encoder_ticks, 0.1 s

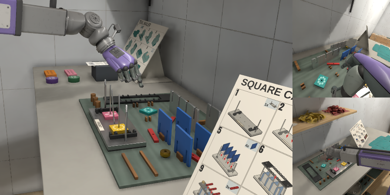R joints -13 83 114 -41 -63 107, 747 56 935, 39 11 -91, 29 -96 0, 35, tips 15 11 122, 15 85 123, 6 36 87, -9 32 78, -18 32 70. Torso joints 690. Base. Camera 311 -895 1229, 43 84 -32, 90 -44 4
1897,2987,114,1585,1328,3270,35,15,11,122,15,85,123,6,36,87,-9,32,78,-18,32,70,690,0,0,2048

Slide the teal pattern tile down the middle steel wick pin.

1905,2953,154,1583,1380,3260,35,15,11,122,15,85,123,6,36,87,-9,31,77,-18,32,71,690,0,0,2048
